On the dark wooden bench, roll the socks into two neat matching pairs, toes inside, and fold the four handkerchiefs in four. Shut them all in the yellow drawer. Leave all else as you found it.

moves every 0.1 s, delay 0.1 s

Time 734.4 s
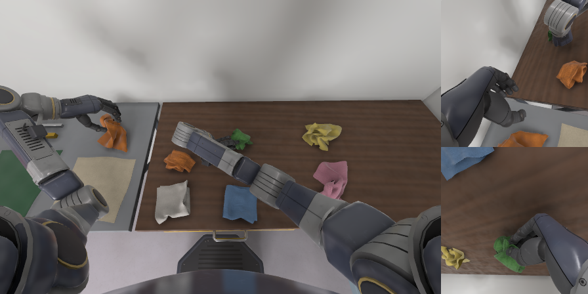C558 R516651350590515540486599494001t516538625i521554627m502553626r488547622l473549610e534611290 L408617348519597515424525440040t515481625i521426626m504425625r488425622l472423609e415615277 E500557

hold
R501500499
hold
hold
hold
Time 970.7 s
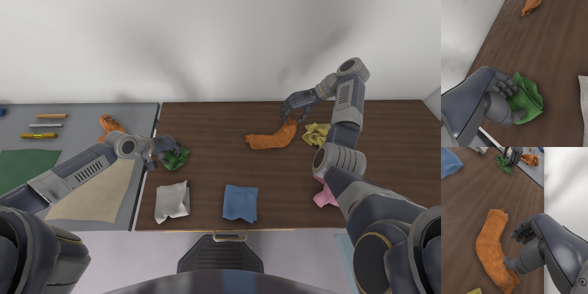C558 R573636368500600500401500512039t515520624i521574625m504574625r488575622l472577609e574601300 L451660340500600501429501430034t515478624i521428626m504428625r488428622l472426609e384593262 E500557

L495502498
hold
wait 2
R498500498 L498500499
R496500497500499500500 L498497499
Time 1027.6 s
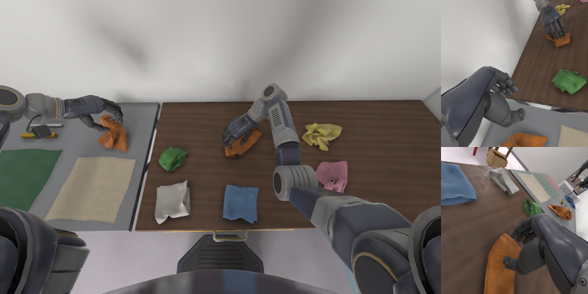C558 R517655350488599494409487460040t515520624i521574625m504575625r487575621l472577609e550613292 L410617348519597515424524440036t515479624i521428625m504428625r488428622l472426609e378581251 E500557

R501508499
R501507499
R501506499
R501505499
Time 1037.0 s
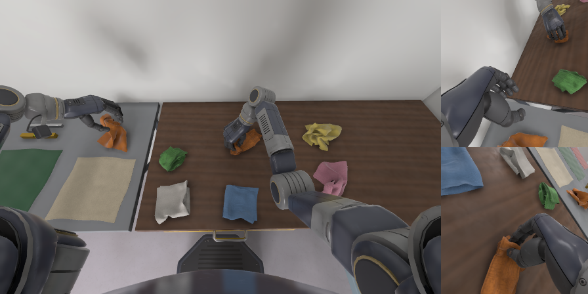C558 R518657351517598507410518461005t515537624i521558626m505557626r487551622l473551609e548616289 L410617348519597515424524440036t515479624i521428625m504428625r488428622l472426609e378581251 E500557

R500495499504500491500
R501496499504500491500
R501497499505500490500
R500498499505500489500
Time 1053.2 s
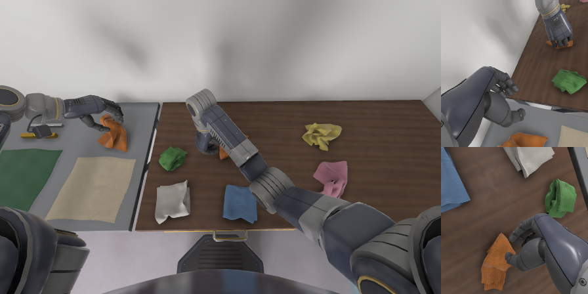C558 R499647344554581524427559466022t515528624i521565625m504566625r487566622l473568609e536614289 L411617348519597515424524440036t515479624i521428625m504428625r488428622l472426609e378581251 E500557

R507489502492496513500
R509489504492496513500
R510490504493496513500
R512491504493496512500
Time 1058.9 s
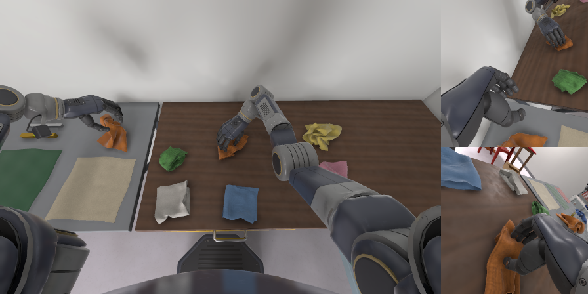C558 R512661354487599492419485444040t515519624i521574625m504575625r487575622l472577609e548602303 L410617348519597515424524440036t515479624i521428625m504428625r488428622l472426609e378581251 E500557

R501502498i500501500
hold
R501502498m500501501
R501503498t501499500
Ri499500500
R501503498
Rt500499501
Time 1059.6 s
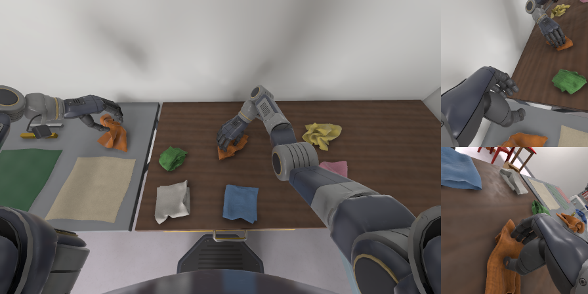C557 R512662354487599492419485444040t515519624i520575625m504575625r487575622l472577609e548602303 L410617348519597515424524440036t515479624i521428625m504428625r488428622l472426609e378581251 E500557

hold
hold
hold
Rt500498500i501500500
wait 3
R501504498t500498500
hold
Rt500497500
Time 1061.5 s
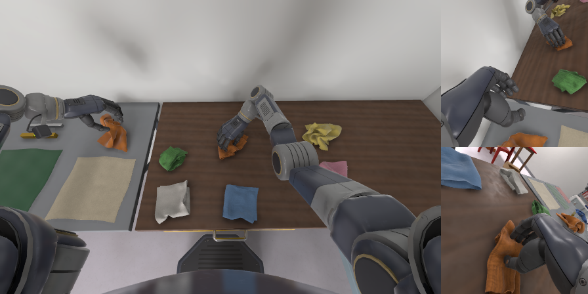C557 R511662354487599492419485444033t515523625i521571626m504571625r487569622l472573609e548601303 L410617348519597515424524440036t515479624i521428625m504428625r488428622l472426609e378581251 E500557

Rt500505500i500494500m500495500r500494500l500495500
R501504498t500505500i500493500m500495500r500494500l500495500
Rt500506500i500493500m500495500r500494500l500495500
Rt500506500i500492499m500495500r500494500l500494500
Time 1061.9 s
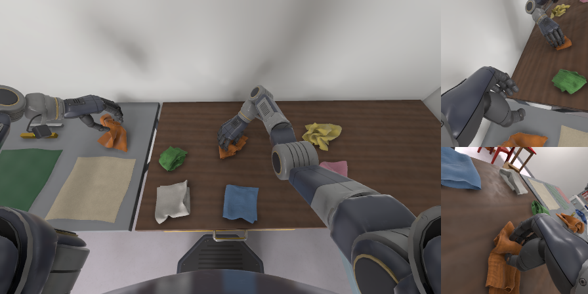C557 R511662354487599492419485444023t515528625i521566626m504566625r487562622l472567609e548601304 L410617348519597515424524440036t515479624i521428625m504428625r488428622l472426609e378581251 E500557

R502504498t500506500i500491499m500495500r500494499l500494500
Rt500507499i500496499m500495500r500493499l500494500
Rt501507499m500495500r500494500l500494500
Rt501508499m500495500r500495500l500494500
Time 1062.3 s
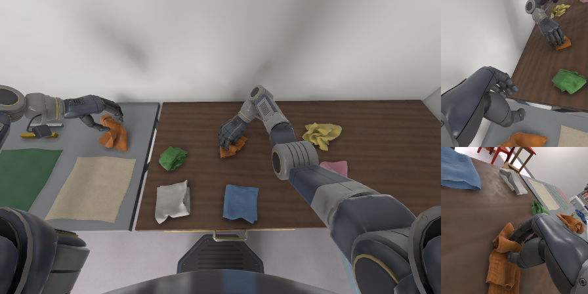C557 R511661354487599492419484444015t514532625i522563626m504562626r487555622l472559610e548601304 L410617348519597515424524440036t515479624i521428625m504428625r488428622l472426609e378581251 E500557

Rm500499499r500494500l501494500
Rt502515495i499490497m500496498r501501499l501499500
Rt503529488i499482494m501491497r501501499
Rt506539478i498475490m501487495
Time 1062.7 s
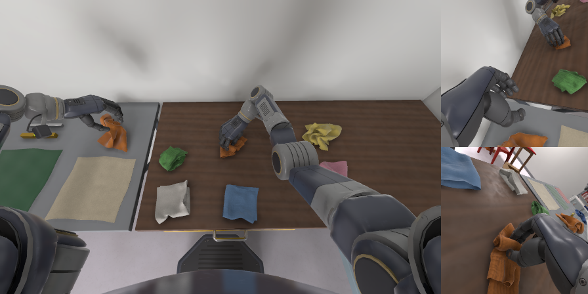C557 R511662354487599492419484444009t515538624i521562626m504561625r488554622l473556610e548601304 L410617348519597515424524440036t515479624i521428625m504428625r488428622l472426609e378581251 E500557

Rt505536480
hold
hold
R502504498
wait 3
R502505498
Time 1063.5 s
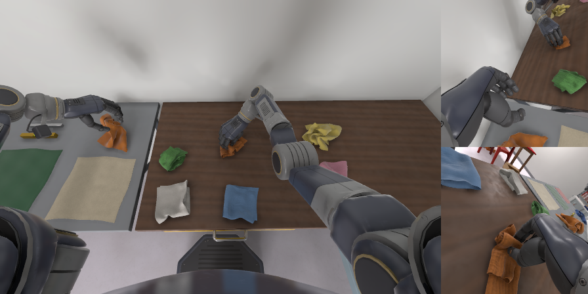C557 R511662354487599492419484444006t515540623i516561625m504561625r488555622l473556610e548601303 L410617348519597515424524440036t515479624i521428625m504428625r488428622l472426609e378581251 E500557

hold
R502504498
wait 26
R502503498501500497500
R502502498502500496500
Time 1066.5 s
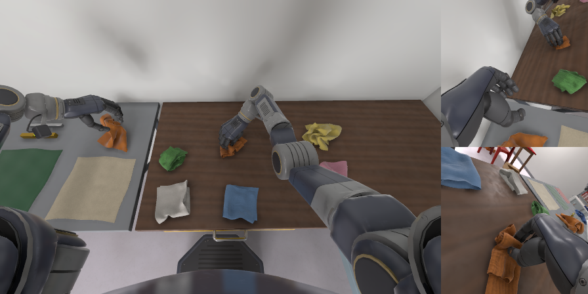C557 R511661354488599492419486443006t515540623i516561625m504561625r488555622l473556610e548602303 L410617348519597515424524440036t515479624i521428625m504428625r488428622l472426609e378581251 E500557

R502501497503501496500
R502500497503501495500
R502499498503500495500
R502499498503500495500
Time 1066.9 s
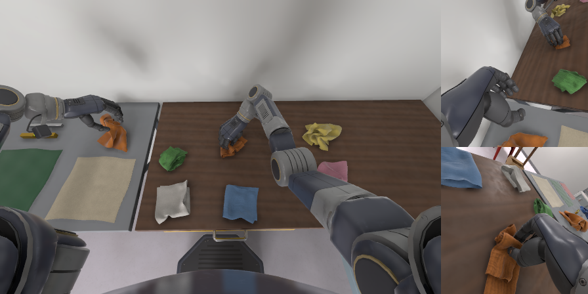C557 R512661354494600497418493443006t515540623i516561625m504561625r488555622l473556610e548605300 L410617348519597515424524440036t515479624i521428625m504428625r488428622l472426609e378581251 E500557

R502498498503500495500
R501497498503500495500
R501497498504500494500l500499500
R501496498504500494500t505534481
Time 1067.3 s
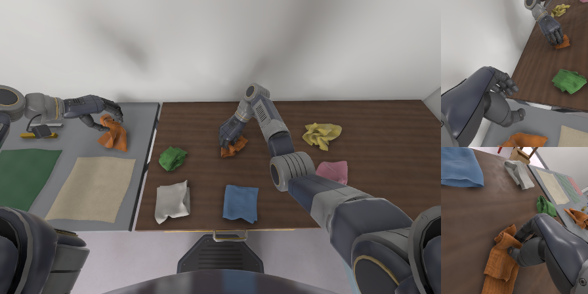C558 R512660354502600502418502443005t515540623i516561625m504561625r488554622l473556610e547608298 L410617348519597515424524440036t515479624i521428625m504428625r488428622l472426609e378581251 E500557

R501495498504500494500
R501495499505500493500
R501495499505500493500
R501495498505500492500
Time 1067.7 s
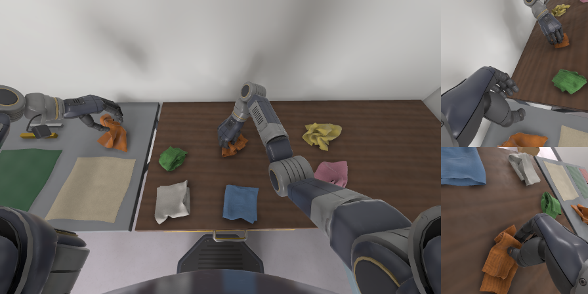C558 R513658354512599508419515444005t515540623i516561625m504560625r488554622l473555610e547610295 L410617348519597515424524440036t515479624i521428625m504428625r488428622l472426609e378581251 E500557

R501495498506500492500
R501495499506500492500r500499500
R501496499506500491500
R501496498506500491500
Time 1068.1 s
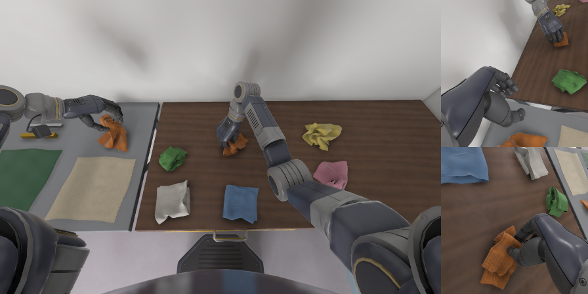C558 R513656354525595517422530446005t515540623i516561625m504560625r488554622l473555610e546611294 L410617348519597515424524440036t515479624i521428625m504428625r488428622l472426609e378581251 E500557

R501496498507500490500
R500496498507500490500
R500497498507500490500
R501497499508500490500
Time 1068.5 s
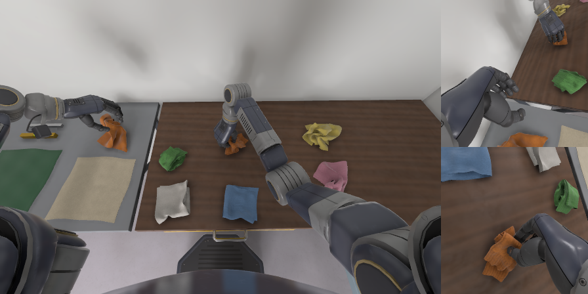C558 R514654354539588526428547449005t516540623i516561625m504560625r488554622l473555610e545613292 L410617348519597515424524440036t515479624i521428625m504428625r488428622l472426609e378581251 E500557

R501497499508500490500
R501496499508499490500
R501497498508499489500
R501497498508500489500
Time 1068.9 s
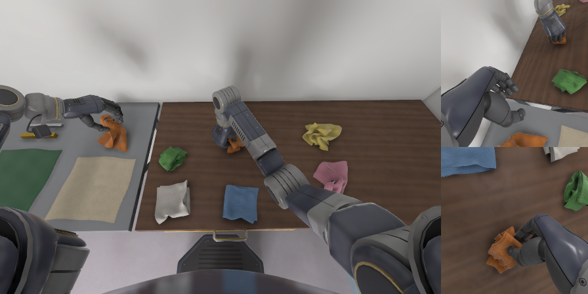C558 R514652354552577537437564455004t516541623i516561625m504560625r488554622l473555610e545614290 L410617348519597515424524440036t515479624i521428625m504428625r488428622l472426609e378581251 E500557

R501497499508500490500m500488495
R501498499507500490500
R501498499507500490500
R501498499508500490500i504476491r500499500
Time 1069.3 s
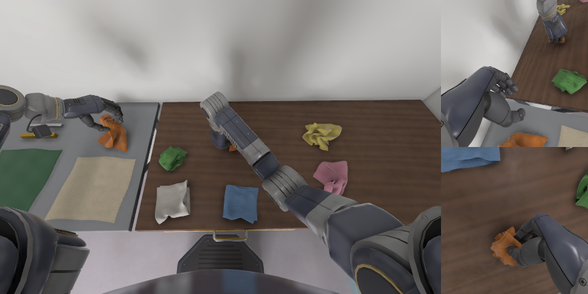C558 R515651354563564545448577463004t516541623i516561625m503559625r488554622l473555610e543615290 L410617348519597515424524440036t515479624i521428625m504428625r488428622l472426609e378581251 E500557

R501498499507500490500
R500499499507500491500t504534481i504476490
R501499499507500491500m502488495l500499500
R501499498506500492500r500499500
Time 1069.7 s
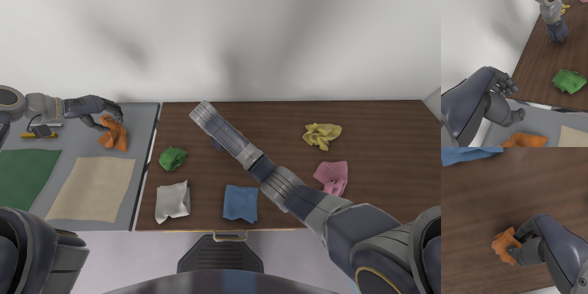C558 R515650355571549551460587472003t519542623i522561626m503559625r488553622l473555610e542615289 L410617348519597515424524440036t515479624i521428625m504428625r488428622l472426609e378581251 E500557

R501499499506499492500i498475489
R501500499506499492500t501534480
R501500499505500493500
R501499499505500494500
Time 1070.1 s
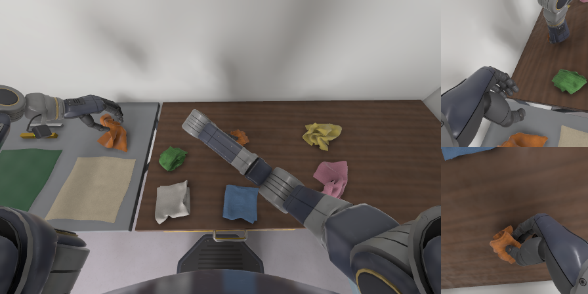C558 R515650355576536555471593479003t520541623i522561626m505558625r488552622l473554610e541615289 L410617348519597515424524440036t515479624i521428625m504428625r488428622l472426609e378581251 E500557

R501499499505500494500
R501500499504500494500m500488495
R501500499504500495500
R502500499504500495500t501535480l500499500
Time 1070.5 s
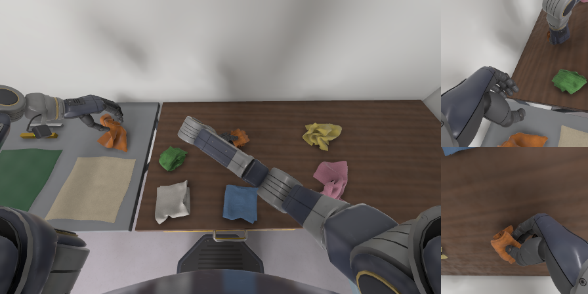C558 R515649355578525557479597486002t520541623i522560626m504557625r488552622l473554610e540615289 L410617348519597515424524440036t515479624i521428625m504428625r488428622l472426609e378581251 E500557

R502500499503500495500r500499500
R501500499503500496500i498475489
R501500499503500496500
R501500499503500496500i499474489
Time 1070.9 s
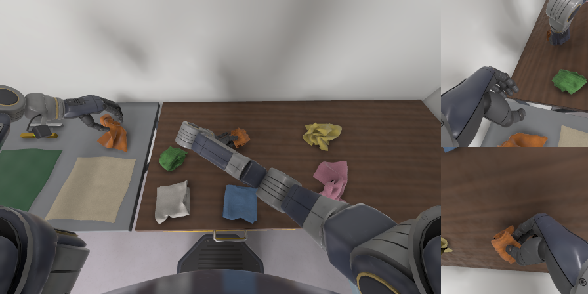C558 R516649355580517558486599490002t519542623i518561626m504557625r488551622l473553610e539615288 L411617348519597515424524440036t515479624i521428625m504428625r488428622l472426609e378581251 E500557

R501500500503500496500
R501500500503500497500
Rm501488494
hold
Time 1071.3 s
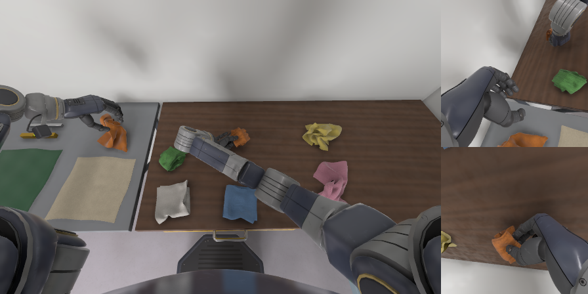C558 R516649355581512558490599493002t520542623i520561626m504557625r488551622l473553610e538614289 L411617348519597515424524440036t515479624i521428625m504428625r488428622l472426609e378581251 E500557

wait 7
R501501498
R500502498
R499503498
R499503498
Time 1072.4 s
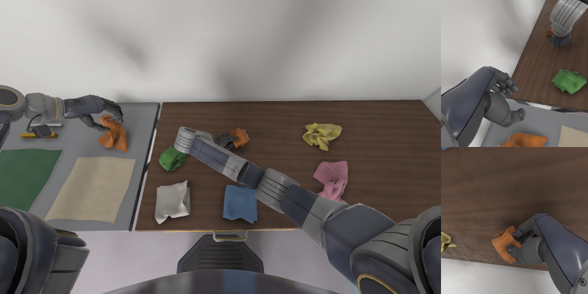C558 R515650355581512558490599493002t520542623i520561626m504557625r488551622l473553610e538614288 L411617348519597515424524440036t515479624i521428625m504428625r488428622l472426609e378581251 E500557

R500504498500499500500
R499504498
R499504498
R498504497
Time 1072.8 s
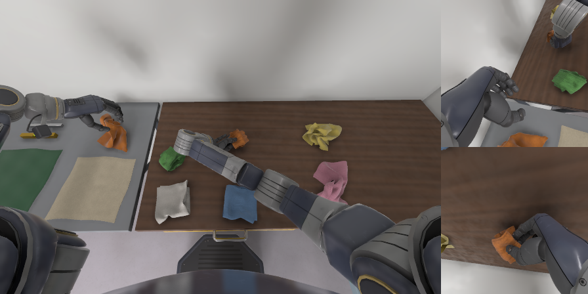C558 R515652355580512559491599493002t520542623i520561626m504557625r488551622l473553610e537615288 L411617348519597515424524440036t515479624i521428625m504428625r488428622l472426609e378581251 E500557

R498504497
R498504497
R498503497
R497502496499500502500
